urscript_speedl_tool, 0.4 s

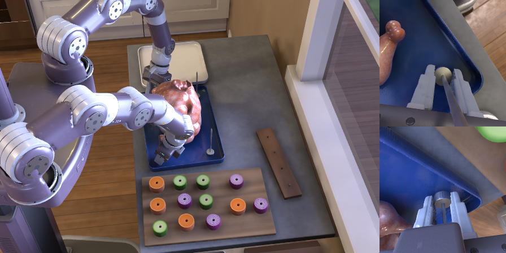R -93 1368 1040, -32 93 20, -51 1 -86, 25. L -139 1372 1312, -22 93 -29, -79 0 61, 25. Base. Camera 2195, 0 76 65, 100 0 0

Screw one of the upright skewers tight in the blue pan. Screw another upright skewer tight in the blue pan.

speedl(in_tool([0.000, 0.003, 0.001, 0.12, 0.00, 0.32]), a=5) # right
rq_move(255) # right
speedl(in_tool([0.001, -0.001, 0.001, -0.13, 0.01, 0.32]), a=5) # left
rq_move(255) # left
set_base([0.000, 0.000, 0.000])
